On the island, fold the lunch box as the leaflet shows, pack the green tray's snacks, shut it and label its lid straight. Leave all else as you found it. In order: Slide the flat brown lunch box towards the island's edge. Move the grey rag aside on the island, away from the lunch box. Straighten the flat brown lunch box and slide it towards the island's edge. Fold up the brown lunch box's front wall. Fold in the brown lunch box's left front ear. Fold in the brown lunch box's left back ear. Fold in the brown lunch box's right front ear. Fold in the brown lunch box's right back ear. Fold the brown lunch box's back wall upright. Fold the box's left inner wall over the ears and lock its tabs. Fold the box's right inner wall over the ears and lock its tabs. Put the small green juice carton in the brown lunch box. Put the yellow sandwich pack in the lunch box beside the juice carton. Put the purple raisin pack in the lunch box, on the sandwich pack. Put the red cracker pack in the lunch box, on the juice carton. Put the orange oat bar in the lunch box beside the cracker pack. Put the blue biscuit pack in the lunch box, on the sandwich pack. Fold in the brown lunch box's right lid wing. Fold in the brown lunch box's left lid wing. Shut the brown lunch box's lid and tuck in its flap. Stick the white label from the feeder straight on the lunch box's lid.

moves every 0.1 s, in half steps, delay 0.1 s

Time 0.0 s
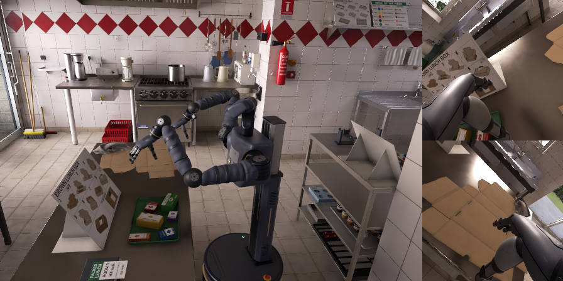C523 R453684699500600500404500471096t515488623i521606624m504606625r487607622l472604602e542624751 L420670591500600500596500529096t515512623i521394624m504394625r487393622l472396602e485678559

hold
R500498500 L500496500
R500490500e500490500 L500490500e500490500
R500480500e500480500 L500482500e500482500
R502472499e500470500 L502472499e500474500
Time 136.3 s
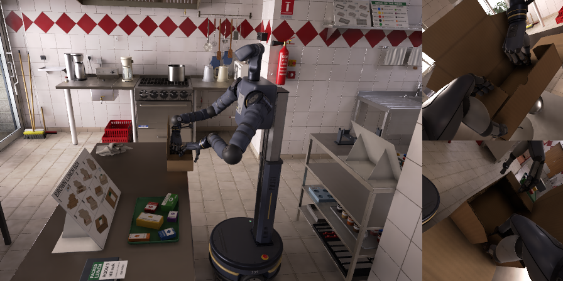C523 R450712702484599498525503403000t521541624i522554627m505548622r488547620l473548609e507661776 L473698657471595512588531465084t515502624i521403626m504403625r488404622l472405607e530648564

L498502487497522495500t500504500m501494500r500496499
L496502483498530497500t500505500i500495500m500493500r500495499l500496498
L493502483499534496500t500502500i500498500m500498500r500498500
L490502485500534497500m500502500l500499500
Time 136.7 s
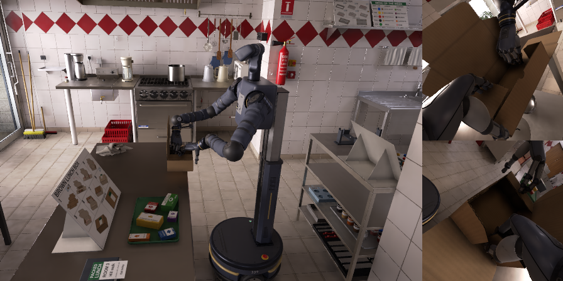C523 R450712702484599498525502403000t521541624i521554627m505548622r489546619l473548609e507661776 L473698654476596515581528448096t515508624i521397625m504395625r488399621l472399604e531639559

L486502488500532500500t500496500i500504500m500505500r500503500l500499500
L486502490501530502500t500497500m500506500l500501501
L485502493503526500500t500495500i500505500m500506500r500505500l500503501
L488502496503522500500i500505500m500506500l500503502
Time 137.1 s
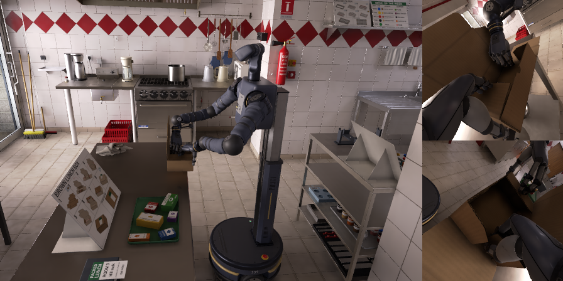C523 R450712702484599498525502403000t521541624i521554627m505548622r489546619l473548609e507661776 L471698652479596521566529431090t515504624i521400625m504399625r488401621l472399604e528630556

L489502498504520502500t500493501i500505501m500503501r500505500l500505502
L487504499504518502500t501482501i500510501m500506501
L487504499504518502500t501479500i500512501m500507500r500504500l500504502
L489502498504518502500t501473498i500516501m500509500r500503500
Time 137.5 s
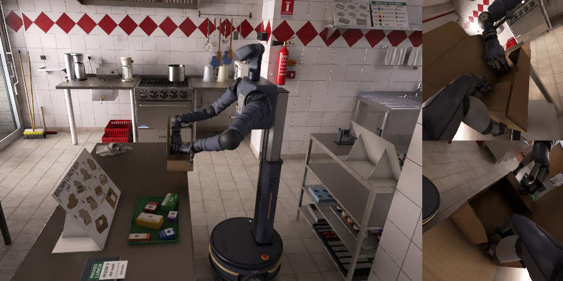C523 R450712702484599498525503403000t521541624i521554627m505548622r489546619l473548609e507661776 L469698652481595526555533423071t515492625i521408626m504404625r488407621l473405607e523624557

L487500499504518502500t502471496i500516500m500509500r500503500l500503501
L487500502506518501500t502472495i500515499m500510500r500503500
L487500509506520501500t502474494i500513498m500509499r500509500l500508501
L483506514500526500500t501480495i500510498m500508499r500512500l500511501
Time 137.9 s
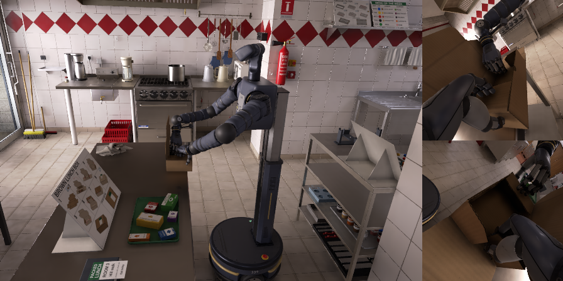C523 R449712702484599499525503403000t521541624i521554626m505548622r489546619l473548609e507661776 L467698651483593532544536418051t516484625i521421626m504416625r488411621l473409608e518617560

Rm499500500r500501500 L481512515494532499500t501485497i500506499m500504500l499507501
L481516515488530496500t500490499i500501500m500501501r500503500
Rm500499500 L485522513483526493500t498497500i500496501m500499501r500499500l500499500
L488526511480518492500t498503500i500493500m500498500r500497500l500498500
